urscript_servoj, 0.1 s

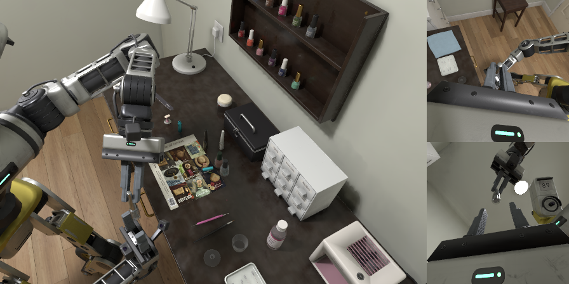R joints 46 -2 -88 60 49 108 169, 379 50 245, 0 0 100, -83 56 0, 50. L joints 112 54 -83 116 -58 62 -12, 387 64 360, 16 -69 -71, -98 -22 0, 11. Torso joints 342. Camera 612 -190 889, -16 64 -75, 95 30 5
servoj([0.7944, -0.0306, -1.5304, 1.0449, 0.8468, 1.8862, 2.9455]) # right
rq_move(139) # right
servoj([1.9617, 0.9443, -1.4543, 2.0256, -1.0082, 1.0750, -0.2156]) # left
rq_move(230) # left
set_torso([0.342])

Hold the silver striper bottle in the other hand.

servoj([1.8998, 0.9432, -1.4713, 2.0752, -1.0390, 1.0212, -0.2423]) # left
rq_move(254) # left
